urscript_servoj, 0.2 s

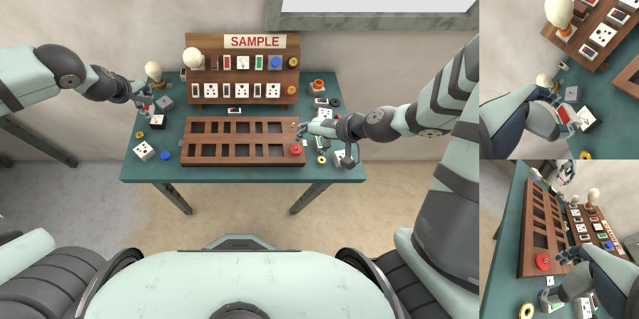R joints 142 2 -26 131 -48 4 -63, 417 -199 72, 2 0 -100, 69 73 2, 60, tips 13 3 104, 20 76 106, 5 76 105, -8 34 55. L joints 126 54 50 110 51 14 -38, 538 277 94, 0 0 -100, -100 -1 0, 38, tips 13 -13 104, 20 -64 105, 5 -64 105, -9 -35 48. Torso joints 658. Base. Head 0 63. Camera 117 1 571, 45 0 -89, 0 -100 0
servoj([2.4869, 0.0412, -0.4488, 2.2794, -0.8371, 0.0728, -1.0955]) # right
rq_move(65) # right
set_thumb([0.013, 0.003, 0.104]) # right
set_index([0.020, 0.076, 0.106]) # right
set_middle([0.005, 0.076, 0.105]) # right
set_ring([-0.008, 0.034, 0.055]) # right
servoj([2.1923, 0.9341, 0.8737, 1.9135, 0.8867, 0.2392, -0.6652]) # left
rq_move(134) # left
set_thumb([0.013, -0.013, 0.104]) # left
set_index([0.020, -0.064, 0.105]) # left
set_middle([0.005, -0.064, 0.105]) # left
set_ring([-0.009, -0.035, 0.048]) # left
set_torso([0.658])
set_base([0.000, 0.000, 0.0000])
set_head([-0.0007, 1.1000])

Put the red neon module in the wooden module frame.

servoj([2.4620, 0.1301, -0.5181, 2.1738, -0.9029, -0.1542, -1.2980]) # right
rq_move(63) # right
set_thumb([0.013, 0.002, 0.104]) # right
set_index([0.020, 0.075, 0.106]) # right
set_middle([0.005, 0.075, 0.105]) # right
set_ring([-0.008, 0.034, 0.056]) # right
servoj([2.1936, 0.7823, 0.9168, 1.9789, 0.9478, 0.2660, -0.4487]) # left
rq_move(179) # left
set_thumb([0.015, -0.038, 0.098]) # left
set_index([0.019, -0.051, 0.102]) # left
set_middle([0.004, -0.052, 0.102]) # left
set_ring([-0.009, -0.035, 0.047]) # left
set_base([0.000, 0.000, -0.0001])
